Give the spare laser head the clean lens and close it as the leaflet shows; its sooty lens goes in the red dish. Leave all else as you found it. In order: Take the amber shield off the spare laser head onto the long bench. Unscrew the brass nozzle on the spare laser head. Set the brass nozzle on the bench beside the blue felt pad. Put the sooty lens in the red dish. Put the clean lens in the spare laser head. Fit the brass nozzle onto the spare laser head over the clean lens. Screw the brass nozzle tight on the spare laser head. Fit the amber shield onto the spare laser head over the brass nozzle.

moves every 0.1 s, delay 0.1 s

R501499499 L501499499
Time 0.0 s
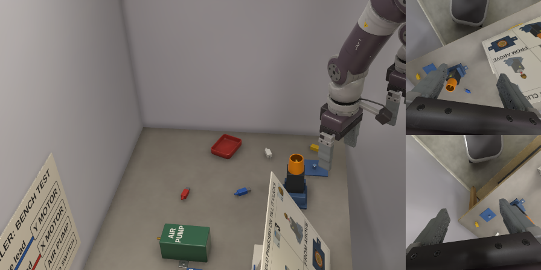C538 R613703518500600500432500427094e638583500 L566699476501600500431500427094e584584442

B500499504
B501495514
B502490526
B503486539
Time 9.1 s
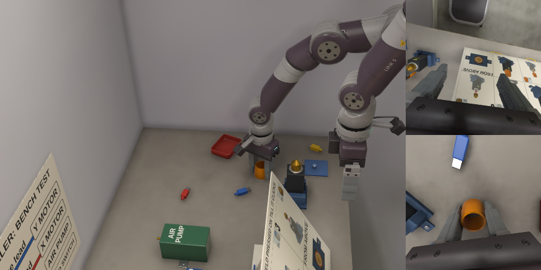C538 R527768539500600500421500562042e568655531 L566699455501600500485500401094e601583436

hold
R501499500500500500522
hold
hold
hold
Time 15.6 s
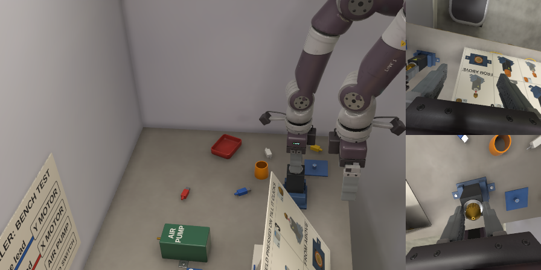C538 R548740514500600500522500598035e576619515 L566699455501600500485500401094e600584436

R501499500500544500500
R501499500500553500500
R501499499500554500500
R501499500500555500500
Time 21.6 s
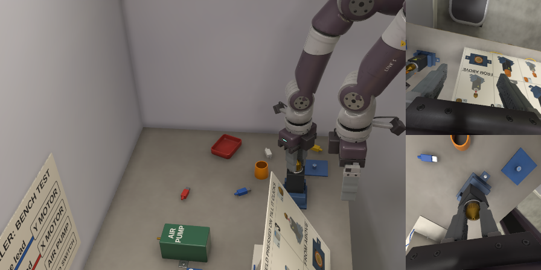C538 R548740514501600500564500577026e577619515 L566699455501600500485500401094e601584436

R502498500500449500510e497498499 Le500500500
R502499500500468500500
R501499500500493501500
R502499499500521500500
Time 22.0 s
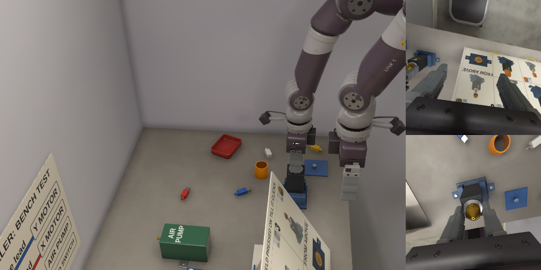C538 R548740514500600500521500598036e576619515 L566699455501600500485500401094e601584436

R501499500500544500500
R500499500500554500500
R501499500500555500500
R501499500500554500500
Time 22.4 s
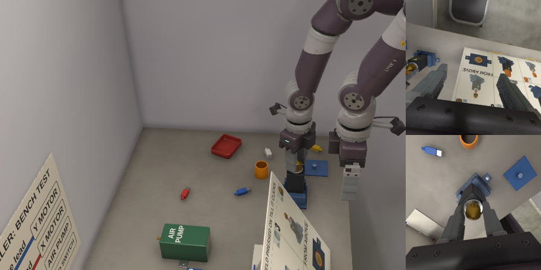C538 R548740514500600500582500557036e576619515 L566699455501600500485500401094e601584436

R501500500500554500500
R501499500500555500500
R501499499500555500500
R501499499500555500500
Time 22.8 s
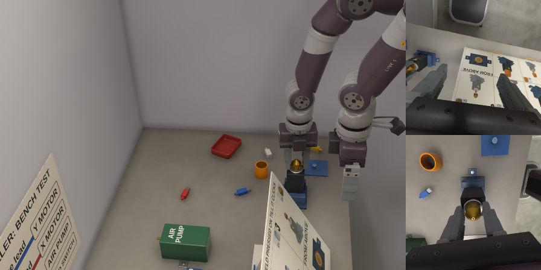C538 R548740514500600500599500487036e576619515 L566699455501600500485500401094e601584436

R501499500500554500500
R501499500500554500500
R501499500500555500500
R501499500500554500500
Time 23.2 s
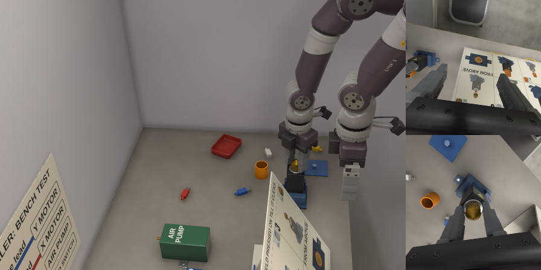C538 R548740514500600500557500418036e576619515 L566699455501600500485500401094e601584436

R501499500500554500500
R501499500500555500500
R501499500500554500500
R501499500500554500500
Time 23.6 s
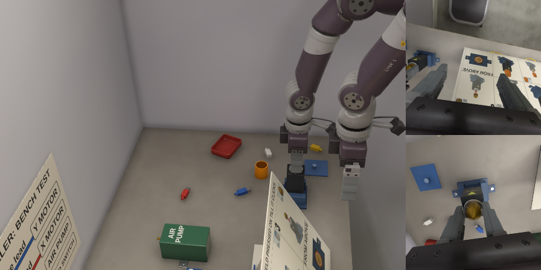C538 R548740514500600500477500403036e577619514 L566699455501600500485500401094e601584436

R501499499500554501500
R501499499500555501500
R501499500500555500500
R501499500500554500500
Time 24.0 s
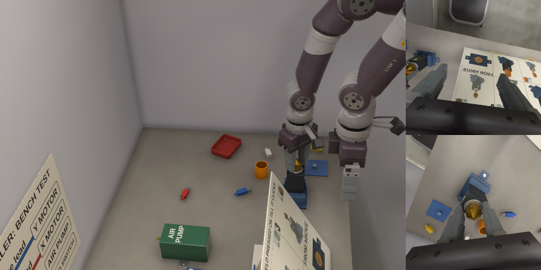C538 R548740514500600500412500452036e577619514 L566699455501600500485500401094e601584436

R501500500500554500500
R501500500500554501500
R501499500500554501500
R501499500500555500500
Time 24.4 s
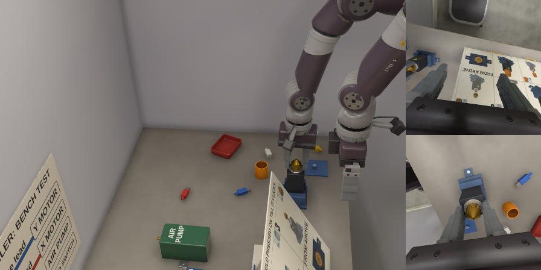C538 R548740514500600500405500532036e577619514 L566699455501600500485500401094e601584436

R501499500500555500500
R501499500500554500500
R501499499500551500500
R501499499500532501500
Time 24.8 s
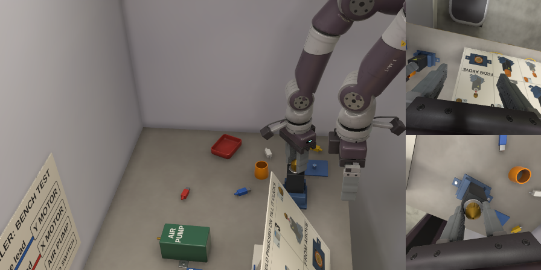C538 R548740514501600500469500595036e577619515 L566699455501600500485500401094e601584436

R501499500
R501499500500501500500
hold
hold
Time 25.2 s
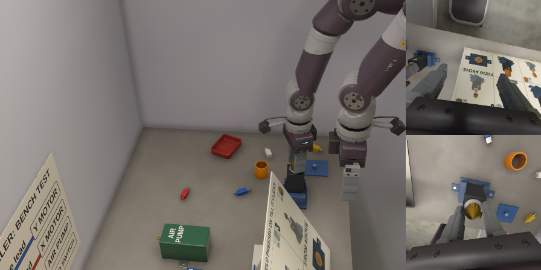C538 R548740514500600500478500598036e577619515 L566699455501600500485500401094e601584436

R501500500500500500464
R501500500500497500500
R501499500500477500500
R501499500500456500500
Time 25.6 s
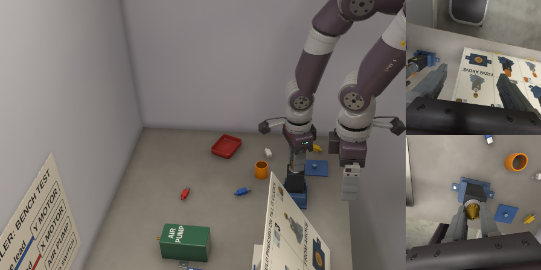C538 R548740514501600500464500593026e577619515 L566699455501600500485500401094e601584436

R501499500500447500500
R501499500500445500500
R501499500500445500500
R501499500500446500500
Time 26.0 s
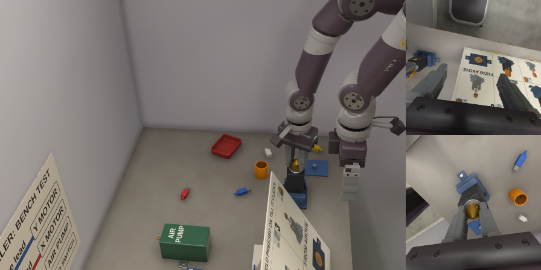C538 R548740514500600500411500546026e577619514 L566699455501600500485500401094e601584436

R501499500500446500500
R501499500500446500500
R501499500500445500500
R501499500500446500500
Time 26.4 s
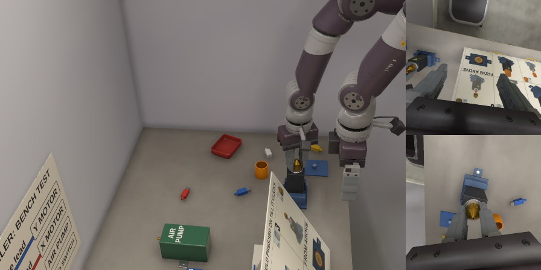C538 R548740514500600500406500465026e577619514 L566699455501600500485500401094e601584436

R501499500500445500500
R501499500500445500500
R501499500500446500500
R501499500500446500500
